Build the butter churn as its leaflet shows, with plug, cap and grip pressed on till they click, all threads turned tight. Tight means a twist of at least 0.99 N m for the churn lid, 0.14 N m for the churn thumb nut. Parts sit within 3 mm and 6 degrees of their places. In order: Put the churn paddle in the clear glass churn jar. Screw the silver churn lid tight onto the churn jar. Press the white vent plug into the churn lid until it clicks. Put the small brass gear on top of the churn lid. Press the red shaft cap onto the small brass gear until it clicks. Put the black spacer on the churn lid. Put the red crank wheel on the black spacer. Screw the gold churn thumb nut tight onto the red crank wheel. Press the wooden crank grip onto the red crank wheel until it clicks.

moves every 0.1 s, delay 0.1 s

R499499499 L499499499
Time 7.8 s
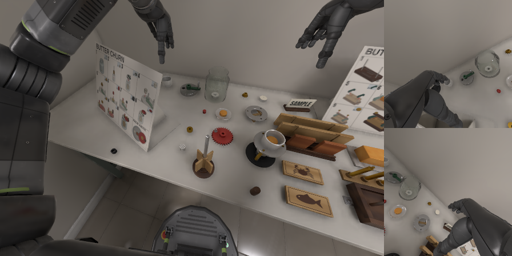C552 R573538343500600500511500599096t515488623i521606624m504606625r487607622l472604602e616532270 L474545366500600500489500401096t515512623i521394624m504394625r487393622l472396602e410535309 E507545

R499496499 L499496498
R499491498e498495500 L499491498e504500501
R499484497501500500500e498489499 L499483497501500500500e507497500
R499477497e497481497 L499478498e508490498
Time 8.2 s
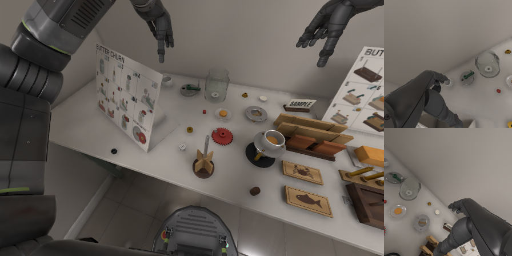C552 R573537343500600500511500599096t515488623i521606624m504606625r487607622l472604602e616532270 L474544366500600500489500401096t515512623i521394624m504394625r487393622l472396602e410536309 E507545

R499472497e496475496 L500473497e509484497
R499470498e494473498 L500471498e510481497
R500472499e494475498 L500471499e510481497
R499474500e495476498 L499474500e507480496
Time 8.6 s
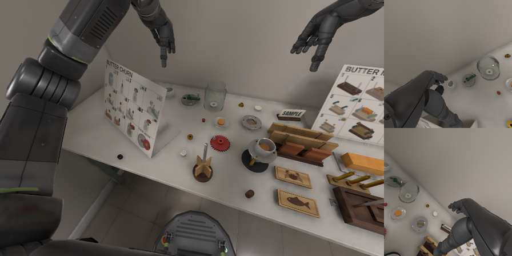C549 R574537349500600500511500599096t515488623i521606624m504606625r487607622l472604602e614533275 L475544372500600501489501401096t515512623i521394624m504394625r487393622l472396602e416541315 E507545

R499476500e496476498 L499476500e506481496
R499475500e497475497 L499476500e505480496
R500476499e497475497 L500476499e505481496
R500475499e497475498 L499475499e505480497
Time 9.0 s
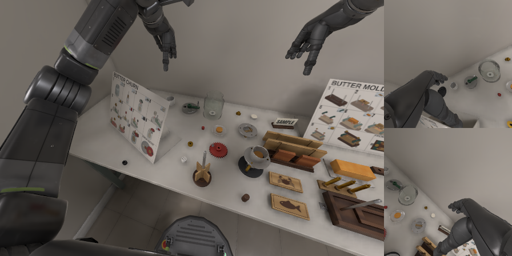C547 R575539354500600500511500599096t515488623i521606624m504606625r487607622l472604602e614534278 L475546377500600500489500401096t515512623i521394624m504394625r487393622l472396602e418543318 E507545

R499476499e497476498 L499476499e505480497
R499477500e497477499 L499478500e505481498
R499479500e498478499 L500479500e505482498
R499478500e498477499 L500478500e505482499
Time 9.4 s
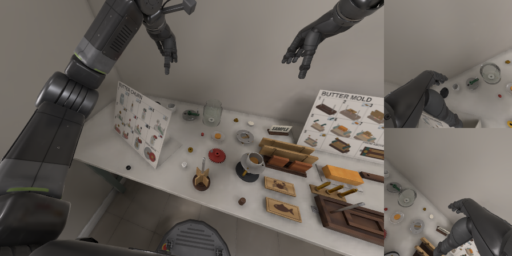C546 R575540357500600500511500599096t515488623i521606624m504606625r487607622l472604602e613534280 L476547380500600500488500401096t515512623i521394624m504394625r487393622l472396602e421545320 E507545

R499477499e498477499 L499477499e505482499
R499479499e498479500 L499479499e505484499
R499479499500500500500e498480500 L499480499e506485500
R500481499e498482501 L499482499e507487501
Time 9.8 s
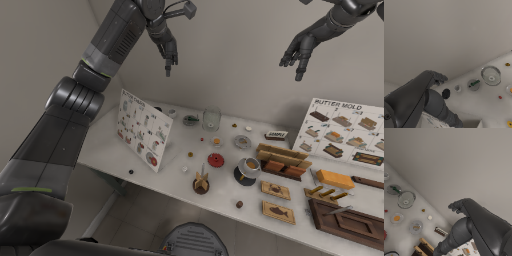C545 R575541359500600500511500599096t515488623i521606624m504606625r487607622l472604602e613535282 L476547382500600501489501401096t515512623i521394624m504394625r487393622l472396602e422548321 E507545

R500485499e500485500 L499486499e506491501
R499491499e501490500 L499492499e505496501
Le504500501
L499500499499500500500
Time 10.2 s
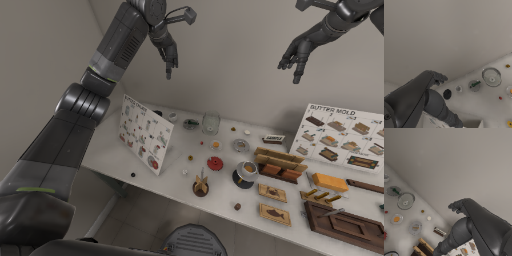C545 R575543360500600500511500599096t515488623i521606624m504606625r487607622l472604602e613536282 L476550383500600500489500401096t515512623i521394624m504394625r487393622l472396602e424552322 E507545

hold
hold
hold
R499498499
E500504
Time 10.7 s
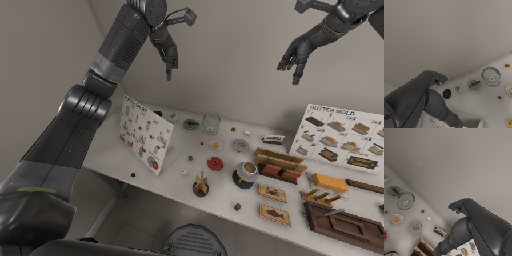C545 R575543360500600500511500599096t515488623i521606624m504606625r487607622l472604602e613536282 L476550383500600500489500401096t515512623i521394624m504394625r487393622l472396602e425552322 E507545

E500506
hold
hold
hold
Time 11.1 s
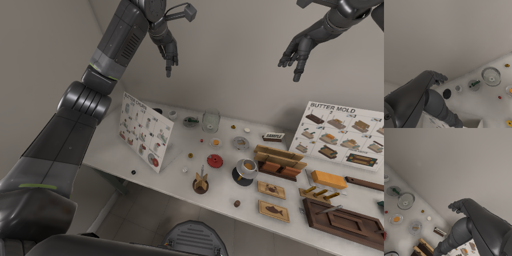C546 R575543360500600500511500599096t515488623i521606624m504606625r487607622l472604602e613536282 L476550383500600500489500401096t515512623i521394624m504394625r487393622l472396602e425551322 E507546

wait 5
R498499499500500501500
R494500499500500503500
R489501500501500506500e500500500
R484502502501500509500e501499498
R479502502501500513500e501499498
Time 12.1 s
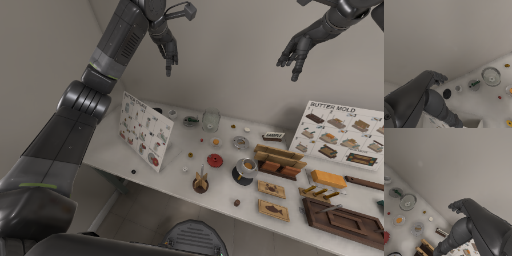C546 R573543360496600500511500599096t515488623i521606624m504606625r487607622l472604602e613536282 L476550383500600500489500401096t515512623i521394624m504394625r487393622l472396602e425551322 E507546

R473502502501500517500e501500499
R468502501500501521500e502501498
R465501500499502524500e503501497
R462499499497503528500e503502497
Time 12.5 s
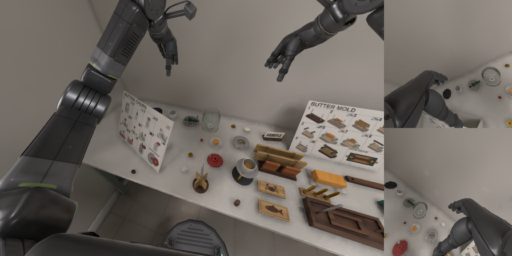C546 R563544361474597501511502599096t515488623i521606624m504606625r487607622l472604602e614536281 L476549383500600500489500401096t515512623i521394624m504394625r487393622l472396602e425551322 E507546

R459497498495505533500e503501497
R459493497493506536500e504501495
R460488497490508540500e505501494
R462483497486510544500e505502494
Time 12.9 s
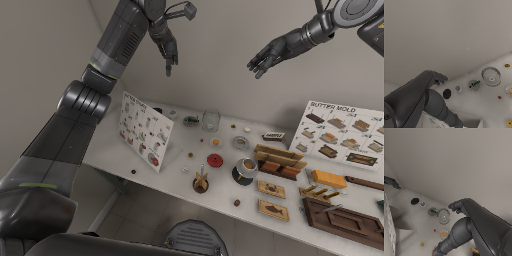C546 R543542361431573497514517598096t515488623i521606624m504606625r487607622l472604602e616536279 L476549383500600500489500401096t515512623i521394624m504394625r487393622l472396602e425551322 E507546

R468478499482512547500e505502494
R476475503478514550500e505502494
R485472508474517552500e506502492
R497473513471519554500e506502492
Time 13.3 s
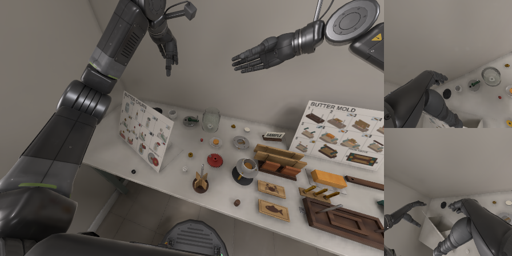C546 R531531362401515501508550586096t515488623i521606624m504606625r487607622l472604602e618536276 L476549383500600500489500401096t515512623i521394624m504394625r487393622l472396602e425551322 E507546

R509474519468520557500e506503492
R520475524466521559500e504502495
R528475525465520560500e503501496
R531473523466518561500e502500497
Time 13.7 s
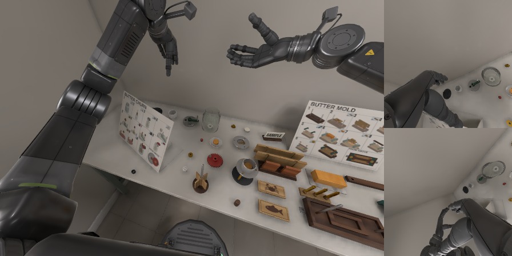C546 R536519371421450536476579557096t515488623i521606624m504606625r487607622l472604602e620537274 L476549383500600500489500401096t515512623i521394624m504394625r487393622l472396602e425551322 E507546

R530472519467516562500
R526473515468513562500
R522479510469511561500e496493503
R519490506469510559500
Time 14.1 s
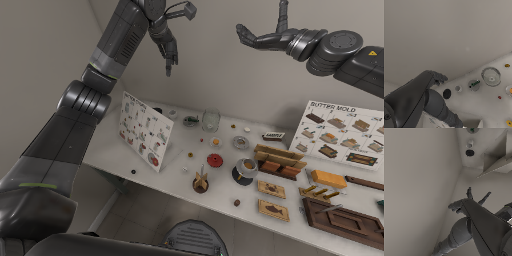C546 R549509380478434571429561535096t515488623i521606624m504606625r487607622l472604602e620535273 L476549383500600500489500401096t515512623i521394624m504394625r487393622l472396602e425551322 E507546

R516501503469510557500
R512510499469510555500e495492504
R507520494468510552500
R502525489468510549500
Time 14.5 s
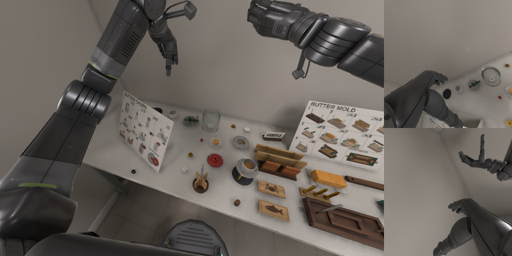C546 R558510383529474592406508532096t515488623i521606624m504606625r487607622l472604602e618533274 L476549383500600500489500401096t515512623i521394624m504394625r487393622l472396602e425551322 E507546

R497530483469511545500e496494503
R495532479470513541500e496493502
R496533476471514536500e497494501
R500535474470516534500e499497500
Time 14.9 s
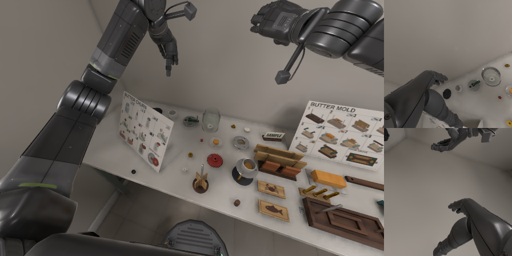C546 R558526376539544581424466555096t515488623i521606624m504606625r487607622l472604602e617530275 L476549383500600500489500401096t515512623i521394624m504394625r487393622l472396602e425551322 E507546

R508534475472518531500e502501498
R521536476472521529500
R535538478473524528500
R546539480474527526500
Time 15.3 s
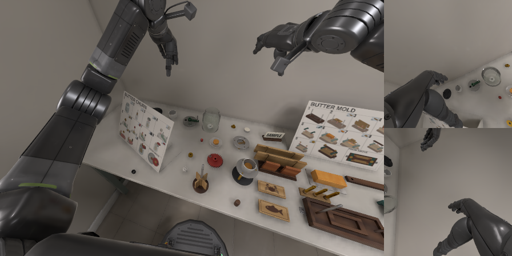C546 R562541367530581551452466581096t515488623i521606624m504606625r487607622l472604602e618530274 L476549383500600500489500401096t515512623i521394624m504394625r487393622l472396602e425551322 E507546

R551539481477528524500
R548533482481525519500
R540527483485520515500
R530519486488515511500
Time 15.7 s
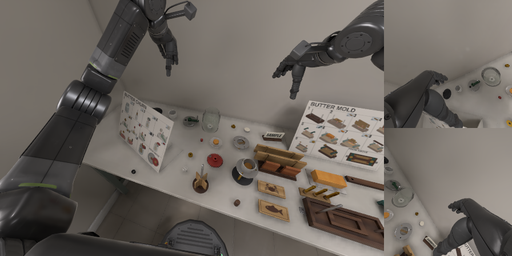C546 R582558357509599511498489599096t515488623i521606624m504606625r487607622l472604602e624537266 L476549383500600500489500401096t515512623i521394624m504394625r487393622l472396602e424551322 E507546

R519513490492511507500
R510506494496506504500
R503502497498503501500 L498499499
hold
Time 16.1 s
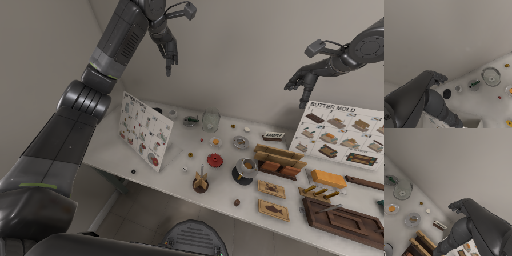C546 R589563353500600501511499599096t515488623i521606624m504606625r487607622l472604602e625539265 L476549383500600500489500401096t515512623i521394624m504394625r487393622l472396602e424551322 E507546

hold
hold
hold
R498498498
R497497498
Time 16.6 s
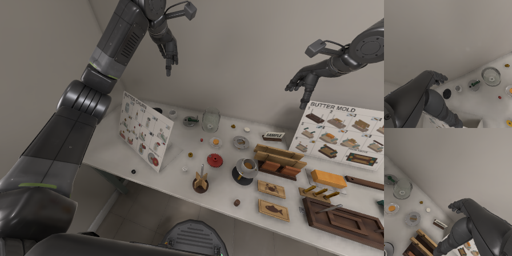C546 R589564353500600500512500599096t515488623i521606624m504606625r487607622l472604602e625539265 L476549383500600500489500401096t515512623i521394624m504394625r487393622l472396602e425551322 E507546

hold
hold
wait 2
Li499500500m500505500r500501500
Li497500500m500529496r500518501l500505503
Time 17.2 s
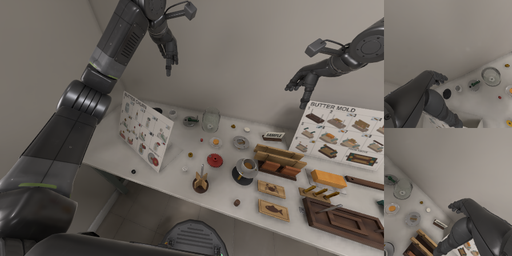C546 R589563353500600500512500599096t515488623i521606624m504606625r487607622l472604602e625539265 L476549383500600500489500401096t515512623i521394624m504394625r487393622l472396602e425551322 E507546

Li496500500m501553477r500547490l503533506
Li495500500m502552460r502563461l507560489
Lm502531455r503544450l507557460
Lm501511471r502518458l502530455
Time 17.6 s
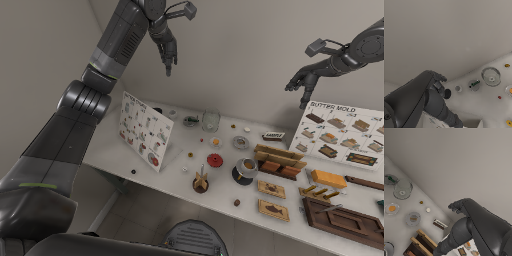C546 R589563353500600500512500599096t515488623i521606624m504606625r487607622l472604602e625539265 L476549383500600500489500401073t515512623i516395624m506454587r489458587l478456591e425551322 E507546

Ll501505469
Ll500500491
Lr500500497l501500496
L501503493500502500500t500495502i500511502
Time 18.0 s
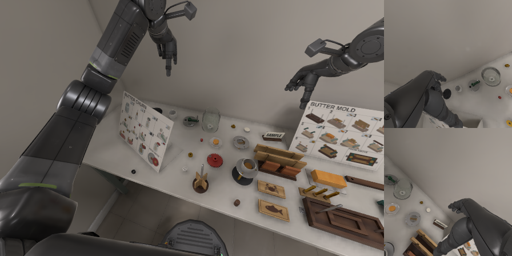C546 R589563353500600500512500599096t515488623i521606624m504606625r487607622l472604602e625539265 L476549383500600500489500401072t515512623i515395624m506457575r490460567l478462562e425551322 E507546

L506510483501505500500t500489502i500517502
L511519471501509500500t500489501i500516501e483514496
L515527461500512500500t500488500i500511500e474512493
L516531456499514500500t500490500i500511500e474514492
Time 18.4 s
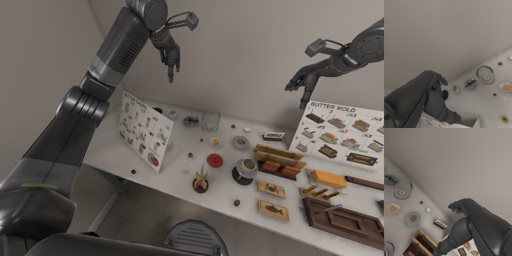C546 R589563353500600500512500599096t515488623i521606624m504606625r487607622l472604602e625539264 L480556373500600501478501402050t515500625i515413625m506457575r490460566l479461560e419555321 E507546

L517532454499515499500t500489500i500512500e482521493
L518532453499515499500t500489500i500511500e488524494
L519533454499515500500t500490500i500512500
L519534454500515500500t500490500i500506500
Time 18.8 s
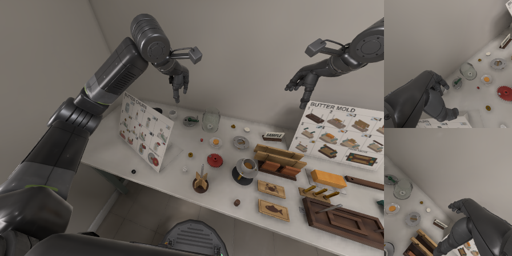C546 R589563353500600500512500599096t515488623i521606624m504606625r487607622l472604602e626539265 L488570356500600500459500409030t515487625i515427626m506457574r490460566l479461560e413564319 E507546

L519532454500515500500t500491500i500506500
L518532453499515500500t500490500
L518532454499515500500t500490498i501515497m500500499r500500499l500499499
L518533454499515500500t500499500i500501500m500499500r500499500
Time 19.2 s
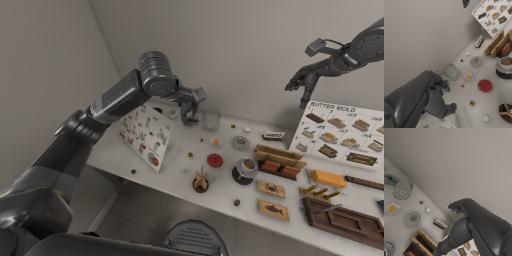C546 R589563353500600500512500599096t515488623i521606624m504606625r487607622l472604602e625539265 L496583338500600501441500419014t515475624i515435625m506457574r490460566l479461560e413574317 E507546

L518533454500515500500t500496499i500503499r500499500
L518531455500514499500t500500501i499494501m500500501r500500501
L517530456500514499500
L515526462499512500500
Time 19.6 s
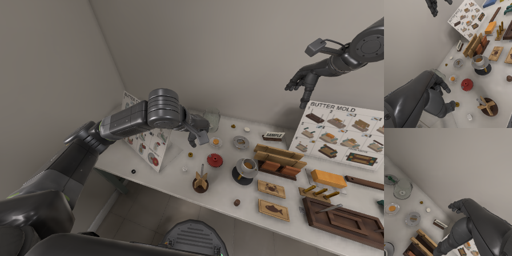C546 R589563353500600500512500599096t515488623i521606624m504606625r487607622l472604602e625539265 L504596320500600501426501433013t515473625i515435625m506456575r490460566l479460559e415583314 E507546

L510519473500509500500
L506511484500505500500i500499500
L501505492
hold
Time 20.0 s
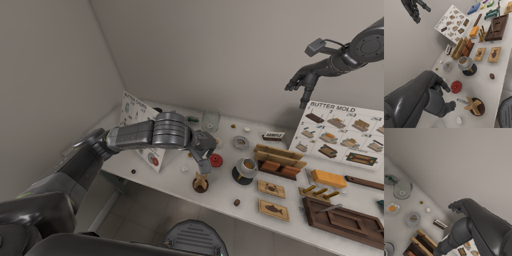C546 R589563353500600500512500599096t515488623i521606624m504606625r487607622l472604602e625539265 L507602312500600501421500439013t515473625i515434625m506456575r490460566l479460559e418587314 E507546

hold
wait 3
L499498499
L498498499
hold
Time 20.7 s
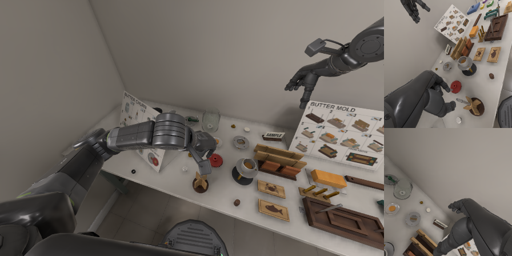C546 R589563353500600500512500599096t515488623i521606624m504606625r487607622l472604602e625539265 L507602312500600500421500439013t515473625i515433625m506456575r490460566l479460559e418587314 E507546

hold
hold
L498509499
L498520499499501499500
L498526499
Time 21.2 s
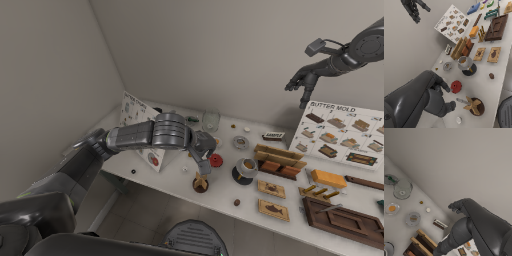C546 R589563353500600500512500599096t515488623i521606624m504606625r487607622l472604602e625539265 L507604312500600500421500439013t515473625i515433625m506456575r490460566l479460559e416589312 E507546

L498525499
L499521499
L499517499
L499509499
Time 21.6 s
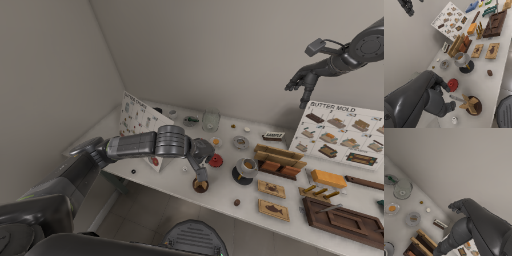C546 R589563353500600500512500599096t515488623i521606624m504606625r487607622l472604602e625539265 L507613312500600499420500440013t515473625i515433625m506456575r490460566l479460559e414593309 E507546

hold
hold
hold
Lt500494500i500504500
hold
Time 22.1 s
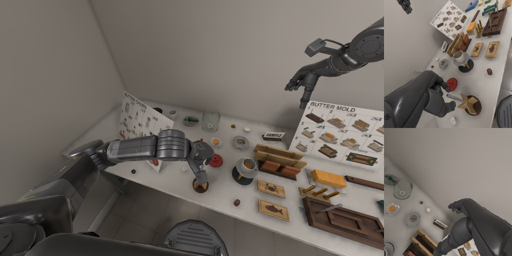C546 R589563353500600500512500599096t515488623i521606624m504606625r487607622l472604602e625539265 L507615312501600500420500440012t515472625i515434625m506456575r490460566l479460559e413594308 E507546

Lt500494500i500505500
Lt500494500i500505500
Lt499495500i500505500
Lt500494500i501505500
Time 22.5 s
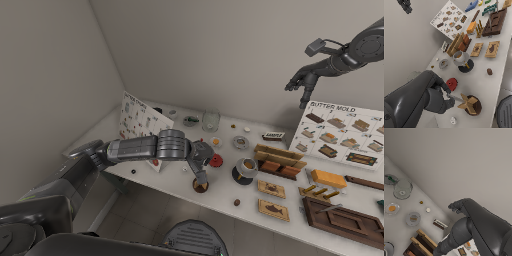C546 R589563353500600500512500599096t515488623i521606624m504606625r487607622l472604602e625539265 L507615312501600500420500440002t515465625i516439626m506457575r490460566l479460559e413594308 E507546

Lt500494499i501505500
Lt500494499i500505500
Lt500496499i500503499
Lt501492497i501507497m500500498r500500498l500500499
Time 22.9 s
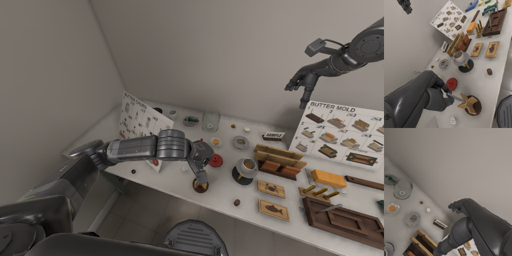C546 R589563353500600500512500599096t515488623i521606624m504606625r487607622l472604602e625539265 L507615312501600500420500440000t515462625i516443626m506457575r490460566l479460559e413594308 E507546

Lt501488496i502511496m500500497r500500497l500500497
Lt501487495i502512495m500500497l501500497
Lt501488496m500500497r500500497
Lm500500497r500500497l501499498
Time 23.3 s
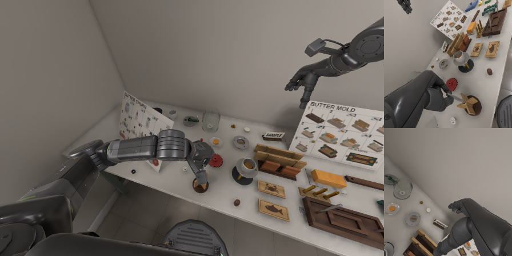C546 R589563353500600500512500599096t515488623i521606624m504606625r487607622l472604602e625539265 L507615312501600500420500440000t515461624i516444625m506456572r490460564l479460556e413594308 E507546

Li502511496m500500497l500500498
Lm500500497r500500497l500500498
Lm500500497l500500498
L499497499m500500497r500499497l500499498
L499490499
L499481499501499500500t502488496m500500497r500499498l500499498
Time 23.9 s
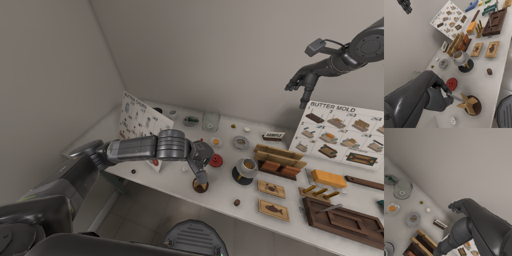C546 R589563353500600500512500599096t515488623i521606624m504606625r487607622l472604602e625539265 L507615312500600499420500440000t515461624i516444625m506456566r490459559l479459553e413594308 E507546

L497473502501497500500
L494469507500495500500
L489468516500490500500m500499498r499499499l500499499e501478511
L485468524500485500500
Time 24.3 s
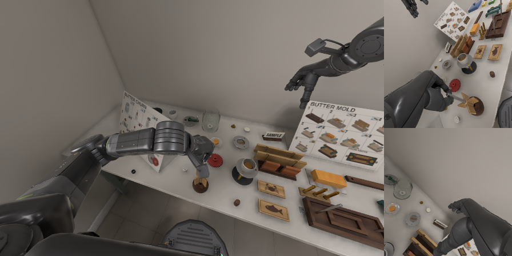C546 R589563353500600500512500599096t515488623i521606624m504606625r487607622l472604602e625539265 L506606314501600500422500437000t515461624i516444625m506456564r490459557l478459551e415590311 E507546

L482467528500482500500
L482466530500481500500r500499499
L482467529500481501500e499474509
Re499503501 L483468528500481501500e495465509
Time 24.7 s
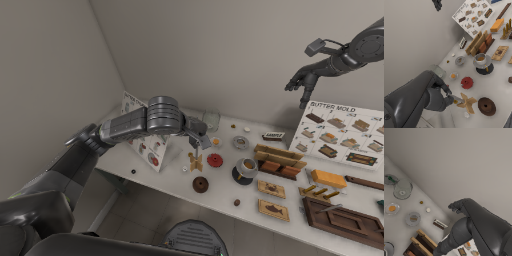C546 R589563353500600500512500599096t515488623i521606624m504606625r487607622l472604602e625539265 L500594324501600500439500421000t515461624i516444625m506455563r490458556l478458551e414581315 E507546

L485472525501483501500e490459508
L486475522501485500500e491463505
L488480517501489500500e492470502
L490484513500491500500e495476501
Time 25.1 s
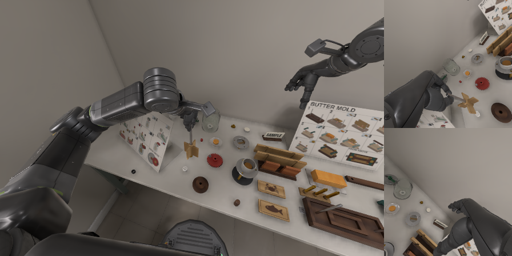C546 R589563353500600500512500599096t515488623i521606624m504606625r487607622l472604602e625540265 L494583335500600500459500409000t515461624i516444625m506455563r490457556l478458551e412567317 E507546

L493489508500494500500e495482500
L496492505500496500500e500491501
L498495502e501497501
hold
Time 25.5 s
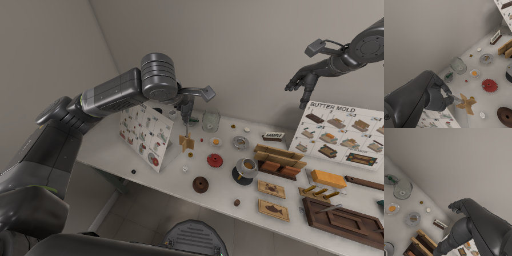C546 R589563353500600500512500599096t515488623i521606624m504606625r487607622l472604602e625540265 L491578339500600500468500405000t515461624i516444625m506455563r490457556l478458551e410560318 E507546

hold
hold
hold
B503499497
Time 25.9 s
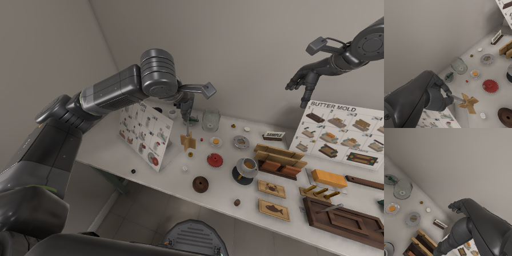C546 R589562353500600500512500599096t515488623i521606624m504606625r487607622l472604602e625539265 L491577339500600500468500405000t515461624i516444625m506455563r490457556l478458551e410559318 E507546

B513497490
B527494479
B539492470
B546490464
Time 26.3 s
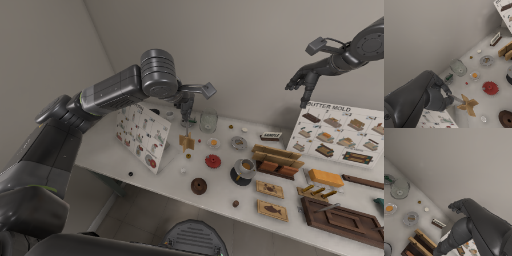C545 R589561354500600501512499599096t515488623i521606624m504606625r487607622l472604602e626539268 L492576340500600501468501405000t515461624i516444625m506455563r490457556l478458551e411559321 E507546

B549489462
B546489464
B538491470
B527493478
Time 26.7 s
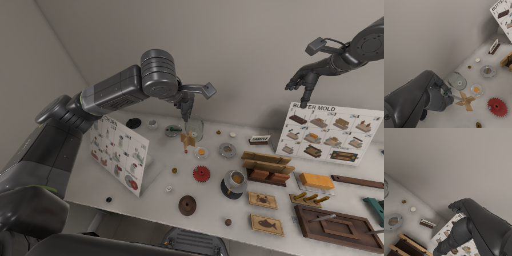C546 R589563353500600499512501599096t515488623i521606624m504606625r487607622l472604602e625539264 L491578339500600500468500405000t515461624i516444625m506455563r490457556l478458551e410559316 E507546

B514497488
hold
hold
hold
